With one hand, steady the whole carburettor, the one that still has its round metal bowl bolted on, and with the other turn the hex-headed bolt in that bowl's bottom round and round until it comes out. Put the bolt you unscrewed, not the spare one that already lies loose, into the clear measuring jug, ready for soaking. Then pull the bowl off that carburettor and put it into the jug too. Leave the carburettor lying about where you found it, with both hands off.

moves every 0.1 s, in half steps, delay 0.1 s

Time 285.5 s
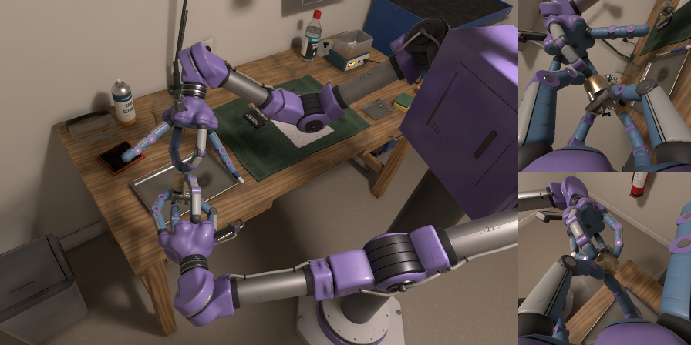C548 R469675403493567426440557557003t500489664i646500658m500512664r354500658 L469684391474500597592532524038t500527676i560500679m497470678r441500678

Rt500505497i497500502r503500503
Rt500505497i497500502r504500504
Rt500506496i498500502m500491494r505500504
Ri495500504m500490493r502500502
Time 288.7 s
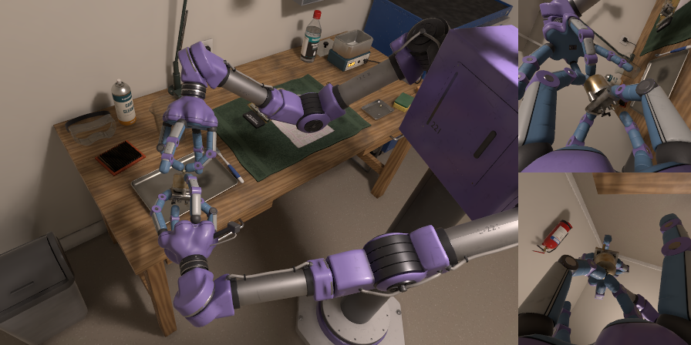C548 R469675403494567426599495487003t500489664i625500673m500511664r375500672 L469684391474500597592532524038t500527676i560500679m497470678r441500678

R500498502506436570500i499500501m500471472r503500501
R501498504504436571500t500520481m500470471r502500500
R501496504504434573500t500521480i498500501m500469470r502500500
R501496504505440569500
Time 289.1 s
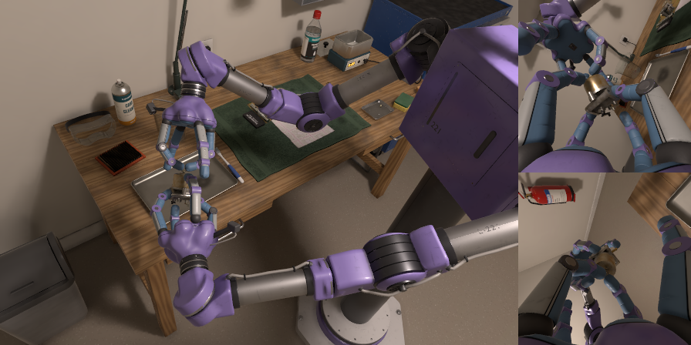C548 R469674403494567426583544533003t500489664i622500674m500512664r378500674 L469684391475500597592532524038t500527676i560500679m498470678r441500678

R501496504505450556500t500522479i498500501m500468468r501500501
R501496504504468536500
R499496504502486516500t500522478i498500501m500467466r502500501
hold
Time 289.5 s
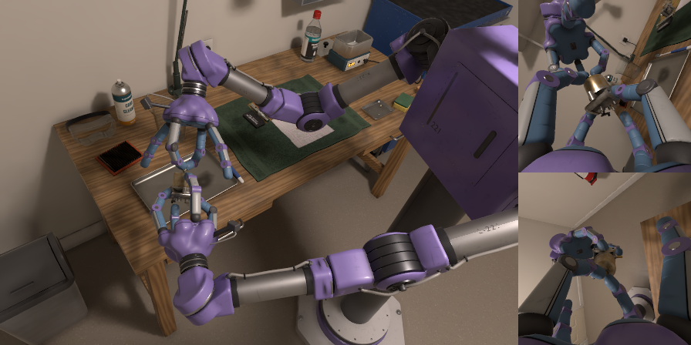C548 R470674403494567426542569559002t500490664i621500675m500511664r379500674 L469684391475500597592532524038t500527676i560500679m498470678r441500678

Rt500523477i497500501m500466464r503500501
R500498502
Rt500524475i498500501m499466462r502500501
hold
Rt500519482i499500501m500472473
R502502498t500507494i499500500m500489492
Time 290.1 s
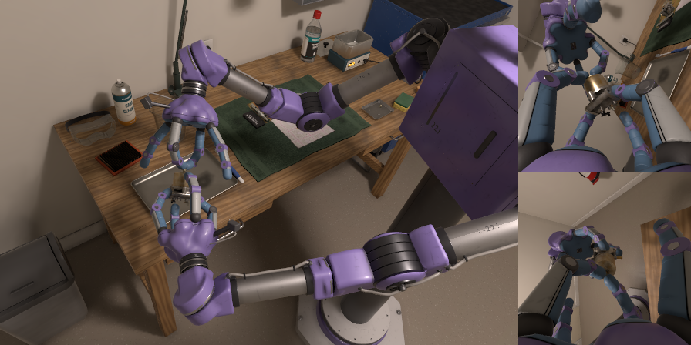C548 R470674403493567426540570560002t500490664i617500676m500511664r383500676 L469684391475500597592532524038t500527676i560500679m498470678r441500678

R501506494500502500500t500499500i500500499m500501500r499500499
R501506494t500497500i501500499m500503500
Rt500494500m500506500
Rt500493500i512500494m500507500r486500493
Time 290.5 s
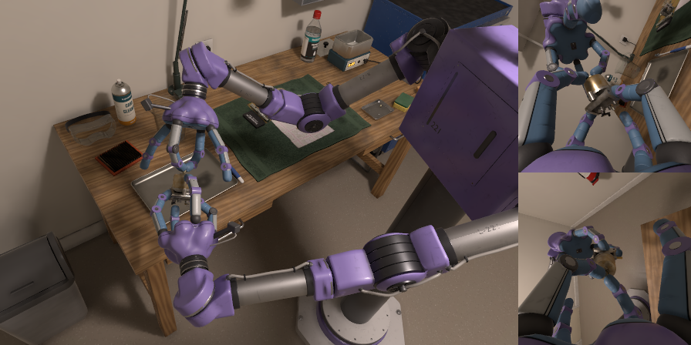C548 R470675403493567426540570559006t500487664i617500676m500513664r383500676 L469684391474500597592532524038t500527676i560500679m498470678r441500678

Rt500496499i516500491m500504499r481500490
Rt500500499i521500487m500501499r484500490
R500500500500504498500i517500489r486500490
R500500500498518482500i512500491r489500492
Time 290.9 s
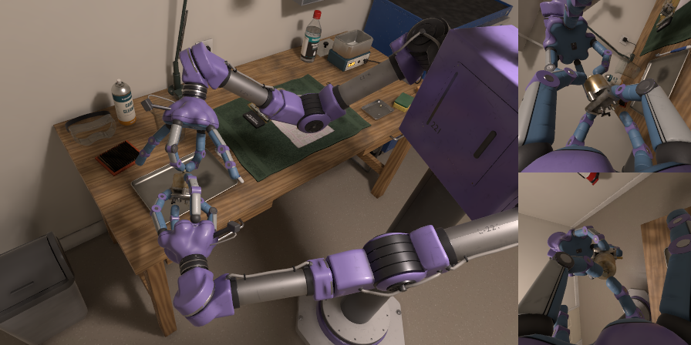C548 R470675403493567426540570559015t500483663i636500665m500517663r365500666 L469684391474500597592532524038t500527676i560500679m498470678r441500678

R500500500497534462500r492500494
R500500500495550444500i502500498
R500500498493560432500i505500496r499500499
R500500500494566428500i505500496r499500499
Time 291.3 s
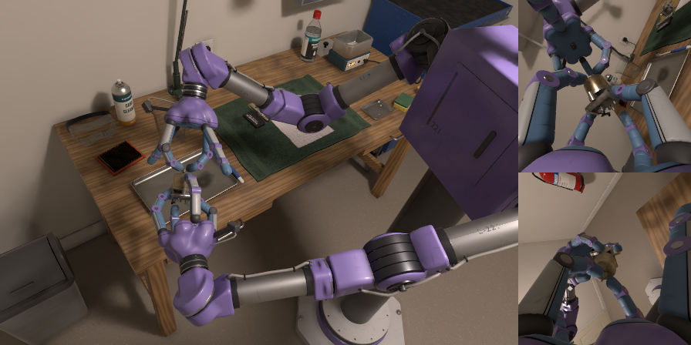C548 R470675402493567426575553540015t500483663i642500661m500517663r355500658 L469684391474500597592532524038t500527676i560500679m498470678r441500678

R500500500494566428500
R502498500494564430500
R500500500494564430500
R500500500494566428500
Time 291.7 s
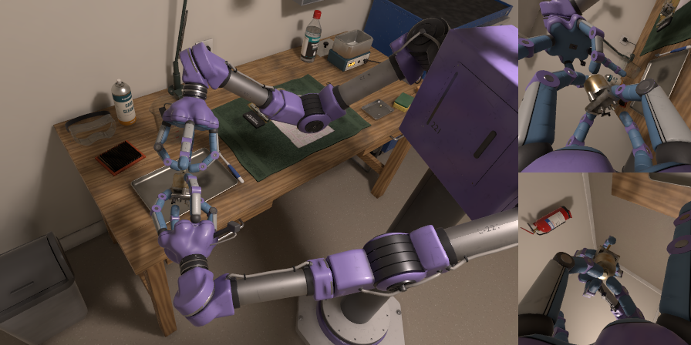C548 R470675402493567426600505495014t500483663i645500659m500517663r354500658 L469684391474500597592532524038t500527676i560500679m498470678r441500678

R500500500492566428500
R500500500492564428500
R500500500494564428500
R500500500494564428500
